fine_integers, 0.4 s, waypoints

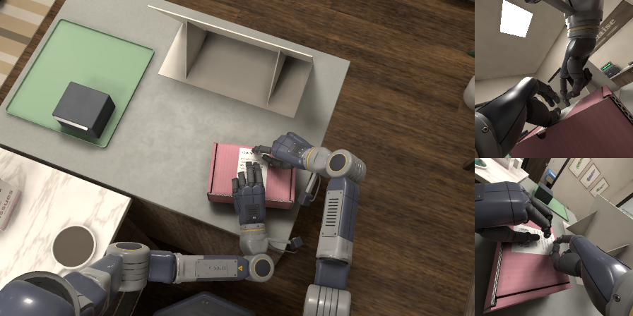R 588 1 959, 5 20 -98, 23 95 21, 0, tips 33 78 94, 28 110 121, 5 40 64, -10 37 59, -22 38 55. L 532 47 984, 80 43 -43, -38 -20 -90, 8, tips 16 -38 123, 24 -61 126, 6 -61 125, -10 -40 66, -21 -40 59. Base. Camera 180 -54 2096, 31 13 -94, 38 -92 0
58839,80,95947,3614,30813,3243,0,3290,7820,9440,2816,10972,12127,520,4036,6382,-975,3736,5884,-2176,3767,5466,53159,4671,98383,-17883,10724,-6748,802,1579,-3809,12265,2361,-6105,12570,622,-6118,12519,-988,-4020,6575,-2117,-3954,5923,0,0,0

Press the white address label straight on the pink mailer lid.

58941,-324,94959,3788,30883,2642,0,3289,7819,9433,2329,9225,12567,520,4014,6404,-979,3742,5879,-2156,3770,5455,49972,3700,97905,-17897,10777,-6683,1723,1497,-2920,12474,2360,-6111,12569,619,-6042,12524,-993,-4010,6570,-2090,-3959,5933,-13,-2,1
